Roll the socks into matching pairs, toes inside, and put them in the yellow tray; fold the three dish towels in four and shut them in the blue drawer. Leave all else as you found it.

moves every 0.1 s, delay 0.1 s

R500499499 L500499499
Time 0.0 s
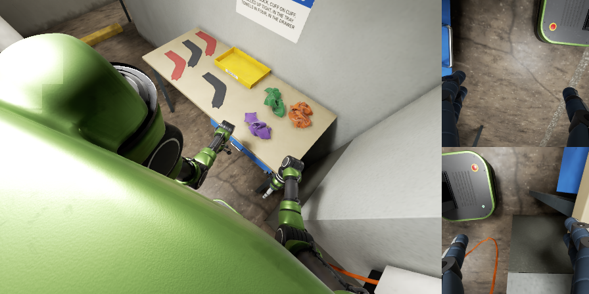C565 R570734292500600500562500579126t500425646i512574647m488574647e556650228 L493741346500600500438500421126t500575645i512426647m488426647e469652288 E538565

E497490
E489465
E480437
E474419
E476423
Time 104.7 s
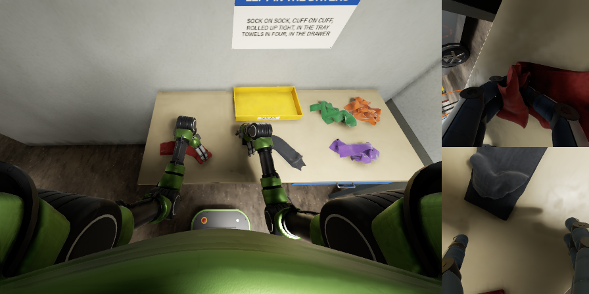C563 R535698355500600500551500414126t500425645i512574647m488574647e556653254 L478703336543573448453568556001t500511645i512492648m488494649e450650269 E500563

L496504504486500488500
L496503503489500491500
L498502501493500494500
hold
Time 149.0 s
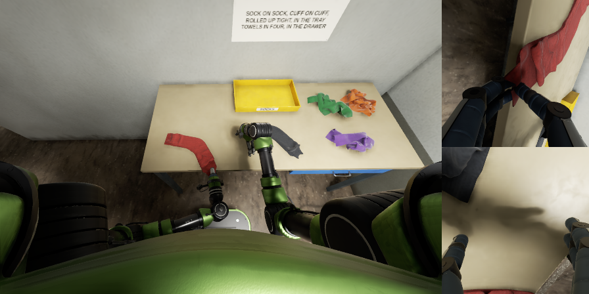C564 R537701355500600500551500414126t500425645i512574647m488574647e557656255 L493710316488570571489428569000t500507647i512494649m488493648e425653237 E500563

Lt500472484i500524488m500522489
Lt500473484i500523488
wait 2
L500498500497500499500
L500496501494499498500
L499493501489498497500
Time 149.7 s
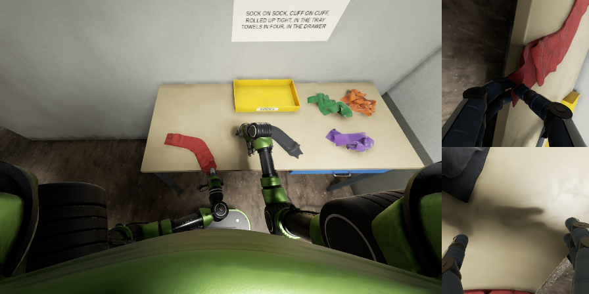C564 R537701355500600500551500414126t500425645i512574647m488574647e557656255 L493710316489571570489429570000t500507647i512496648m488494648e425653237 E500563

L498491502485497497500
L498490503482496497500
L497489504480496496500
L498489505479495495500
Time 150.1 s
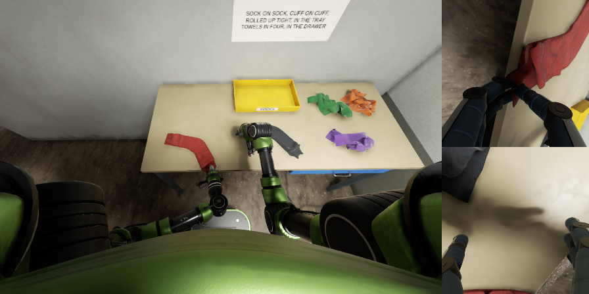C563 R532698355500600500551500414126t500425645i512574647m488574647e553653255 L488706316488581557484442579000t500507647i512496648m488494648e421651234 E500563

L498489505479495495500
L498489506479495494500
L497489506479495494500
L497490507479494493500
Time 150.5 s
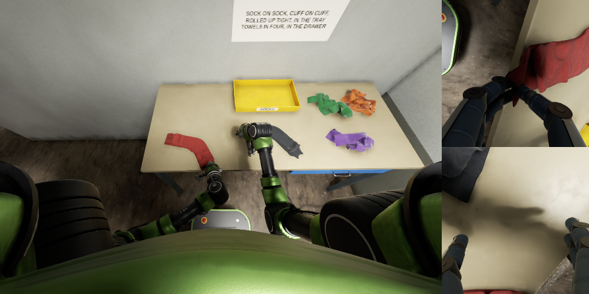C564 R537701355500600500551500414126t500425645i512574647m488574647e557656255 L491705318491593537477462590000t500507646i512496648m488494648e429654232 E500563

L497491508479494493500
L497491509479494493500
L496492509479494493500
L496493509480494493500
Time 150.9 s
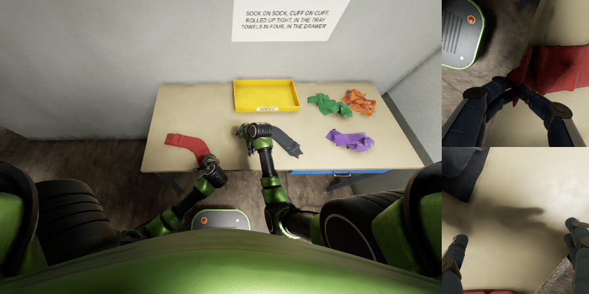C564 R537701355500600500551500414126t500425645i512574647m488574647e557656255 L490703320496599514469485594000t500506646i512496648m488494648e436655234 E500563

L496494510480494493500
L496495510480494493500
L495495511480494492500
L494496511480494491500
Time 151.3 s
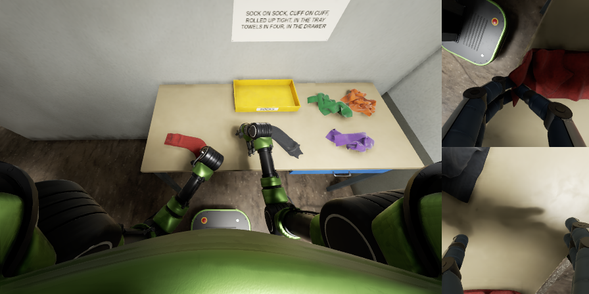C564 R537701355500600500551500414126t500425645i512574647m488574647e557656255 L489701323505599490462511592000t500506646i512496648m488494648e446656241 E500563

L494497512480494491500
L493497512480494490500
L493498513480494490500
L492498514480494490500
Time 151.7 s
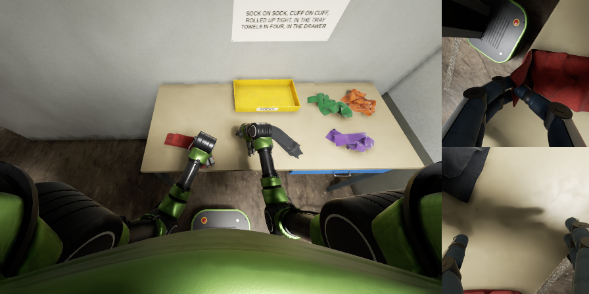C564 R537701355500600500551500414126t500425645i512574647m488574647e557656254 L488701326515595472459532585000t500506646i512496648m488494648e450656248 E500563

L492499514480494490500
L492499515481494490500
L492500515481494490500
L491502516481495489500
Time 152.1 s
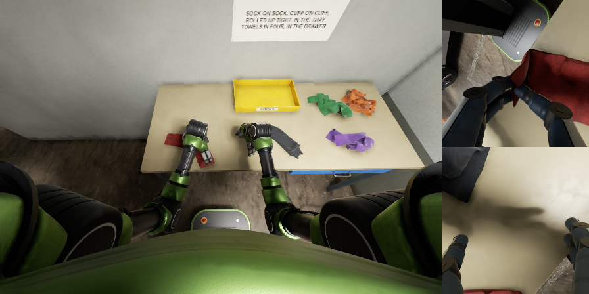C564 R537701355500600500551500414126t500425645i512574647m488574647e557656254 L486700330527584454458554573000t500506646i512496648m488494648e453655259 E500563

L491504517482495488500
L490506517482495488500
L491507516483494489500
L492508513487496491500
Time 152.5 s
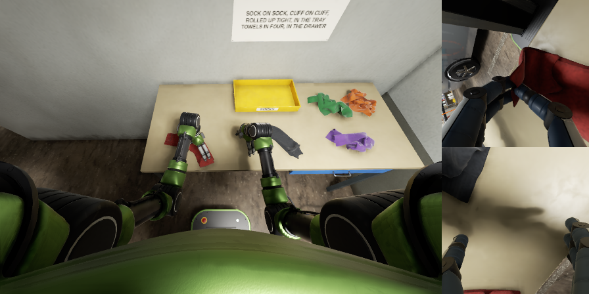C564 R537701355500600500551500414126t500425645i512574647m488574647e557656254 L483701335539570440462572558000t500506646i512496648m488494648e453652271 E500563

L494509510492497495500
L496510507
L497509505499499499500
L498507502
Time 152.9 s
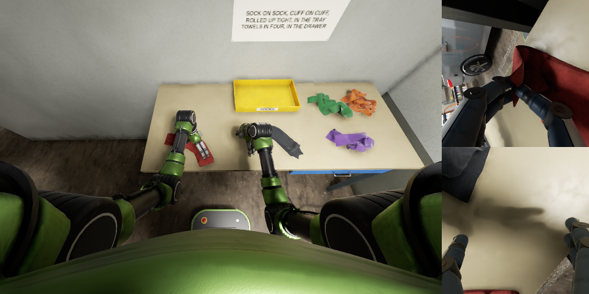C563 R532698355500600500551500414126t500425645i512574647m488574647e553653254 L477702338546561435465579550000t500506646i512496648m488494648e448647279 E500563

L499504501500500500500
L500501500
hold
hold
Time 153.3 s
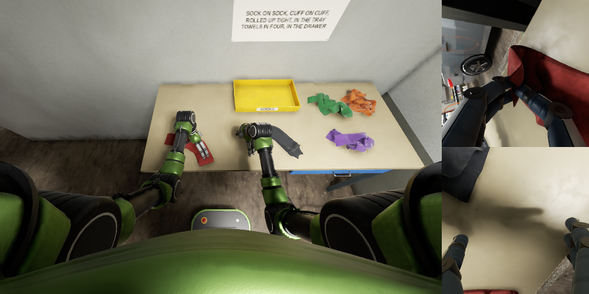C564 R537701355500600500551500414126t500425645i512574647m488574647e557656254 L482706339545560435465580550000t500506646i512496648m488494648e452649281 E500563

hold
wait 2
L500499499505501503500t500474485i500522489m500521489
L500499499510502507500t500483490i500513493m500513493
L500500498515503510500t500500496i500497497m500498497
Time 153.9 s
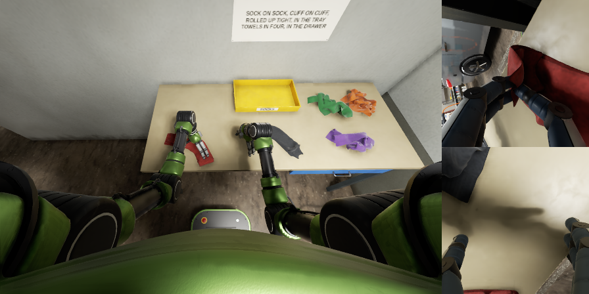C564 R537701355500600500551500414126t500425645i512574647m488574647e557656254 L482706339544562436465578551000t500506646i512496648m488494648e452649280 E500563

L500500498517504511500t500512499i500489499m500487499
L501500498518504512500t500515500i500484500m500485500
L501499499518504512500t500515501i500484500m500486501
L501499499519503512500t500507500i500492500m500494500
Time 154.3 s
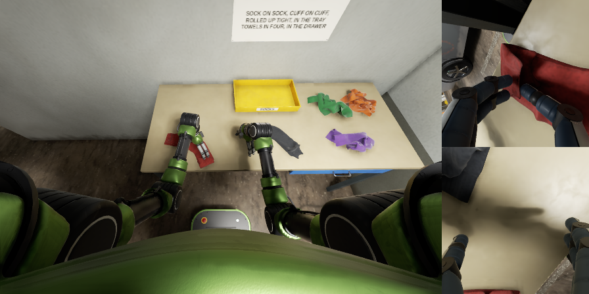C564 R537701355500600500551500414126t500425645i512574647m488574647e557656254 L481706339534578447458563566016t500517645i512485647m488483646e453652273 E500563

L501499499519503511500t500501500
L501499498519504511500i500501500m500501500
L500499498519504511500
L500499499519504511500
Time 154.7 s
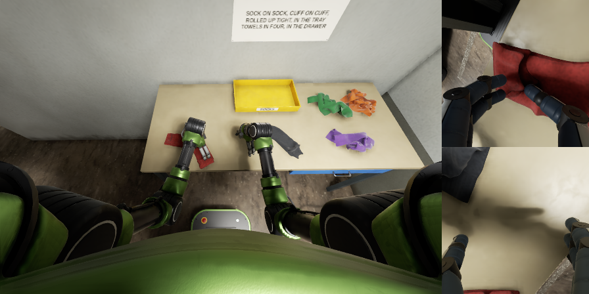C564 R537701355500600500551500414126t500425645i512574647m488574647e557656254 L481706339522590463455543578023t500521645i512480646m488480646e453654264 E500563

L500500499519504511500
L501501500519504510500
L501501499519504510500
L500501499519503509500
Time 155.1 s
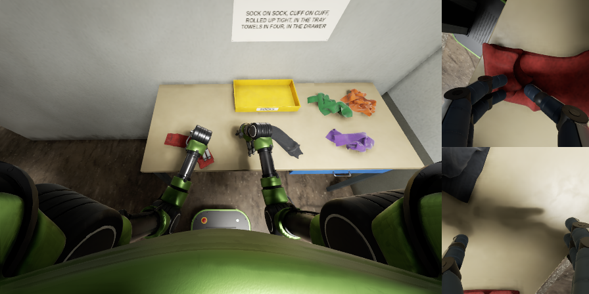C564 R537701355500600500551500414126t500425645i512574647m488574647e557656254 L481707340510598481454521586023t500521645i512481646m488481647e452656256 E500563

L500500499519503510500
L500500499519504509500
L501500499518504509500
L501500499514503506500
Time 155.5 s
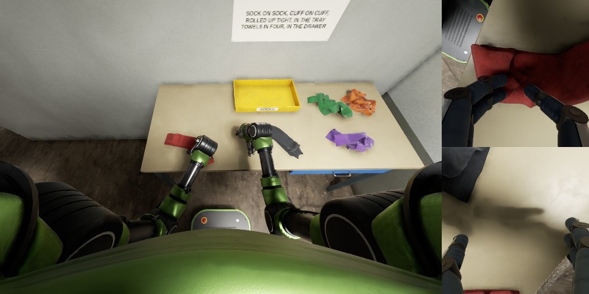C564 R537701355500600500551500414126t500425645i512574647m488574647e557656254 L481707340499600501457499590023t500521645i512481646m488481647e450656248 E500563

hold
hold
L500499500
hold
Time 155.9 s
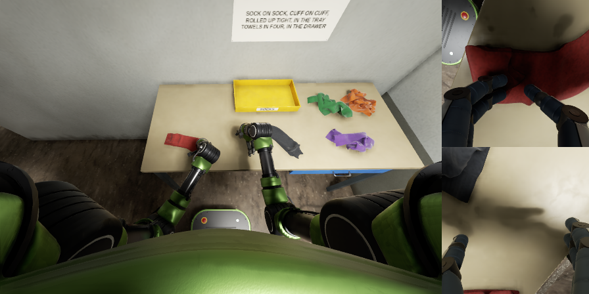C564 R537701355500600500551500414126t500425645i512574647m488574647e557656255 L481707341495599511459488590023t500521645i512481646m488481647e447657244 E500563

hold
L500499497505500503500t500496500i500503500m500504500
L500498495511500506500t500495500i500504500m500505500
L501498493516500508500m500505500
L502497493518500508500t500495500i500504500m500505500
